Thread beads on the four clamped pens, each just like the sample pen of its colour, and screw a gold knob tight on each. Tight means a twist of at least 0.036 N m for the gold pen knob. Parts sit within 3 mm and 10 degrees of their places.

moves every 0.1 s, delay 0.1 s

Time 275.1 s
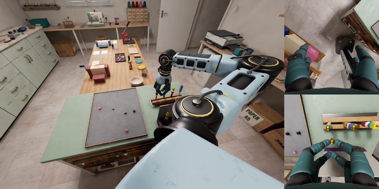C546 R533613365500600497596501527008t519490631i519514630m481505631r481493631e587548316 L382567215500600500558500581112t519566631i519434631m481434631r481566631e404539148 E446546

R567489529500465499500e507499486
R557494529500470499500
R541502523500478499500
R527508516501486499500
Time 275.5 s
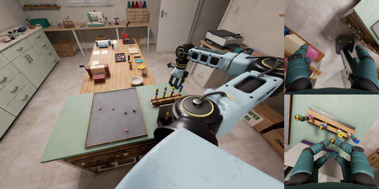C546 R555610375502600497578501563008t519490631i519514630m481505631r481493631e591546310 L381566215500600500558500581112t519566631i519434631m481434631r481566631e404539148 E446546

R514508508501493499500
hold
hold
hold
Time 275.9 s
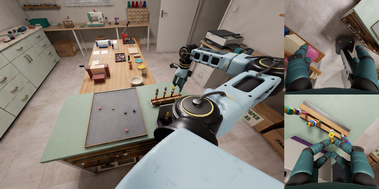C546 R560612378503600497572500569008t519490631i519514630m481505631r481493631e591546310 L381566215500600500558500581112t519566631i519434631m481434631r481566631e404539148 E446546

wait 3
R500499499
hold
hold
R499500499
R497501500
R496502501
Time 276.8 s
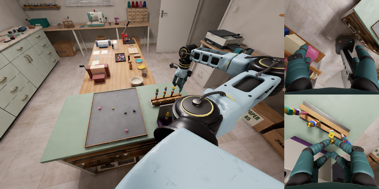C546 R560612378503600497572500569008t519490631i519514630m481505631r481493631e591546311 L381566215500600500558500581112t519566631i519434631m481434631r481566631e404539148 E446546

R495502501
R497502501
R499503500
R500504499
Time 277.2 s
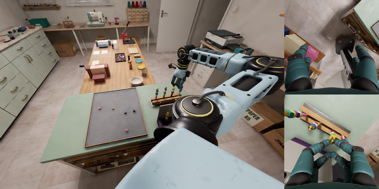C546 R558613379503600497572500569008t519490631i519514630m481505631r481493631e590546312 L381566215500600500558500581112t519566631i519434631m481434631r481566631e404539148 E446546

R501504498
R501504498500499500500
R501504499
R500504499
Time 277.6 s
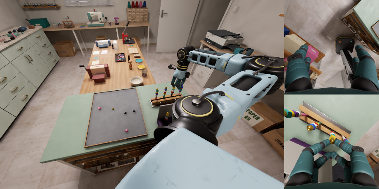C546 R558615379503600497572500570008t519490631i519514630m481505631r481493631e590547312 L381566215500600500558500581112t519566631i519434631m481434631r481566631e404539148 E446546

R500503499
R500502499
R500501499
R501501499
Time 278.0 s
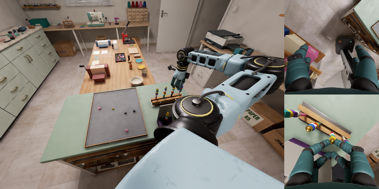C546 R558616379503600497572500570008t519490631i519514631m481505631r481493631e590547312 L381566215500600500558500581112t519566631i519434631m481434631r481566631e404539148 E446546

R500501499
Rt500503499i500495499m500495498r500505498
Ri500496499r500504498
Rt500502499
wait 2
R499500498500509500500
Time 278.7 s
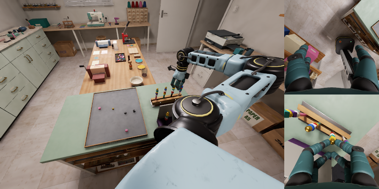C546 R558617379503600497572500570009t519490630i519515631m481505631r481492631e589547313 L381566215500600500558500581112t519566631i519434631m481434631r481566631e404539148 E446546

R498500497500519500500e501503499
R496500496500532500500
R494500496500543500500
R491500496500554500500
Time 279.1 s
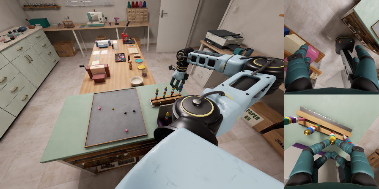C546 R558617378502600497584500555009t519490630i519515631m481505631r481492631e590547313 L381566215500600500558500581112t519566631i519434631m481434631r481566631e404539148 E446546

R490500498500561500500t500503499i500494498m500494497r500506498e499501502
R489500500501565500500i500493498m500493497
R490500502501566500500t500504499i500492497r500507497
R491499504500567500500i500491497m500492497r500508497
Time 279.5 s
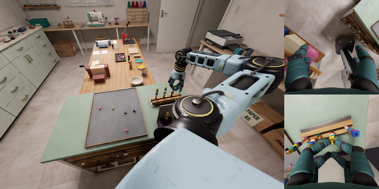C546 R554617378500600496599500488008t519490630i519515631m481505631r481492631e589547313 L381566215500600500558500581112t519566631i519434631m481434631r481566631e404539148 E446546

R492499506500567500500e497500505
R493500508500567500500m500492496e497501505
R495500509500567500500i500492497e497501505
R497500509500567500500e496499506
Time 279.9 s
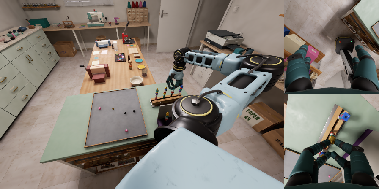C546 R551617380498600498560500420008t519490631i519514631m481504631r481492631e588547315 L381566215500600500558500581112t519566631i519434631m481434631r481566631e404539148 E446546

R500500510500567500500e497498504
R502499510501567500500e497498504
R504499509501567500500e498499503
R506499508500567500500e498499503
